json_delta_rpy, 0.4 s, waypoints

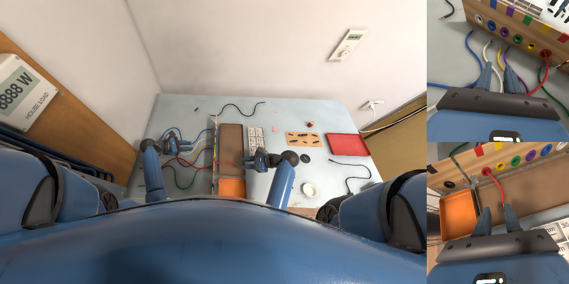R 355 -146 76, 12 72 -68, 99 -16 0, 31. L 451 160 60, 32 -76 -56, -92 -39 -1, 28. Base. Camera 94 3 798, 47 2 -88, 5 -100 0

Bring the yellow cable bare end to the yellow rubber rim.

{"right": {"position": {"x": -0.3, "y": -4.5, "z": 4.8}, "rotation": {"roll": 0.1, "pitch": 0.1, "yaw": 0.1}, "grip": 0.55}, "left": {"position": {"x": 0.1, "y": -0.1, "z": 0.0}}, "base": {"forward": -0.1, "left": -0.2, "turn_left": 0.0}}
